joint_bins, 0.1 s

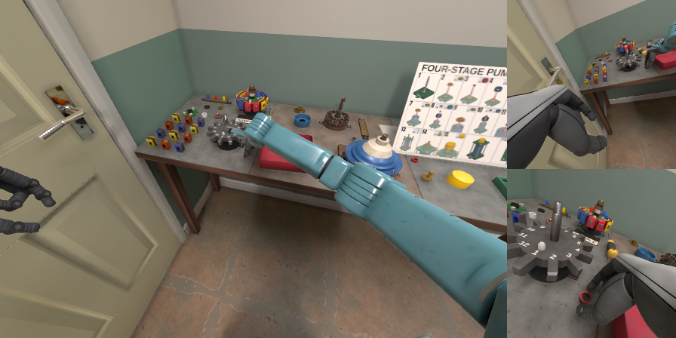R joints 71 11 -58 60 20 -68 83, 722 -106 16, 19 29 -94, 84 -54 0, 18, tips 15 24 124, 15 70 126, 7 44 74. L joints 19 134 -19 136 112 -14 40, 419 301 202, 0 -34 -94, -100 0 0, 19, tips 15 -23 124, 15 -70 125, 7 -43 74. Torso joints 226. Base. Camera 181 -16 481, 68 -14 -72, -20 -98 0

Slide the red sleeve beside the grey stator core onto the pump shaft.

128 128 128 128 128 128 128 47 128 128 128 128 125 128 128 128 128 128 128 128 128 128 128 128 50 128 128 128 128 128 128 128 128 128 128 128 128 128
